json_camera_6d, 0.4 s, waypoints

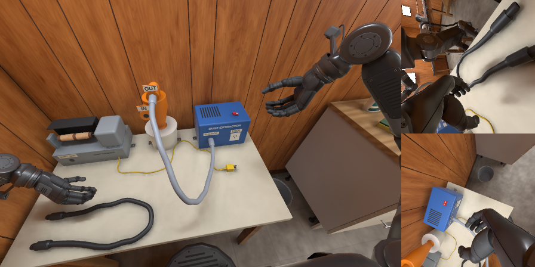R 212 -111 484, -86 14 49, 48 52 70, 46, tips 15 16 124, 21 77 125, 4 78 125, -13 78 122, -28 80 109. L -427 201 575, 40 10 91, -65 -67 36, 60, tips 15 -10 124, 21 -84 125, 4 -85 125, -12 -85 122, -28 -87 109. Base. Head -9 46. Camera 1463, 0 -69 -72
{"right": {"position": [0.212, -0.111, 0.484], "rotation": [0.156, -0.842, 0.516, 0.485, 0.520, 0.703], "gripper": 0.046, "thumb": [0.015, 0.016, 0.124], "index": [0.021, 0.077, 0.125], "middle": [0.004, 0.078, 0.125], "ring": [-0.013, 0.078, 0.122], "little": [-0.028, 0.080, 0.109]}, "left": {"position": [-0.427, 0.201, 0.575], "rotation": [-0.648, 0.736, 0.199, -0.650, -0.670, 0.359], "gripper": 0.060, "thumb": [0.015, -0.010, 0.124], "index": [0.021, -0.084, 0.125], "middle": [0.004, -0.085, 0.125], "ring": [-0.012, -0.085, 0.122], "little": [-0.028, -0.087, 0.109]}, "base": [0.000, 0.000, 0.000], "head": [-0.159, 0.800]}

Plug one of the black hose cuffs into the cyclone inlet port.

{"right": {"position": [0.212, -0.111, 0.484], "rotation": [0.157, -0.842, 0.516, 0.483, 0.521, 0.704], "gripper": 0.046, "thumb": [0.015, 0.015, 0.124], "index": [0.021, 0.077, 0.125], "middle": [0.004, 0.077, 0.125], "ring": [-0.012, 0.079, 0.122], "little": [-0.028, 0.080, 0.109]}, "left": {"position": [-0.481, 0.236, 0.565], "rotation": [-0.910, 0.413, 0.041, -0.363, -0.841, 0.402], "gripper": 0.060, "thumb": [0.015, -0.009, 0.124], "index": [0.021, -0.084, 0.126], "middle": [0.004, -0.085, 0.125], "ring": [-0.012, -0.085, 0.122], "little": [-0.028, -0.087, 0.109]}, "base": [0.000, 0.000, 0.000], "head": [-0.160, 0.800]}
